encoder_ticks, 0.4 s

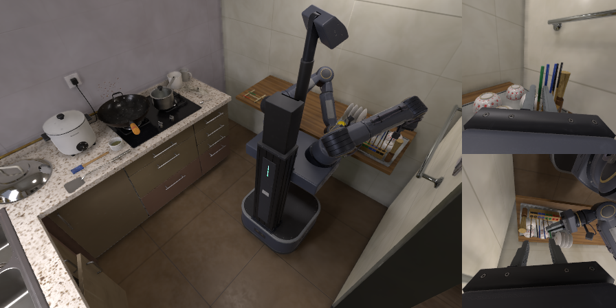R joints 2 -51 -20 119 -15 76 -41, 189 -372 1048, 53 13 -84, -24 97 0, 40. L joints -28 81 36 114 -4 -80 129, 332 -290 882, 60 -80 0, -80 -60 0, 14. Torso joints 421. Base. Camera -914 -439 1782, 49 50 -72, 69 -73 -3
2074,1462,1816,3405,1880,2910,1587,40,1734,2965,2463,3349,2004,1136,3518,14,421,0,0,2048

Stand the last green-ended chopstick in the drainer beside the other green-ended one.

2073,1462,1816,3406,1879,2910,1587,40,1764,2955,2478,3465,2036,1023,3538,14,421,0,0,2048
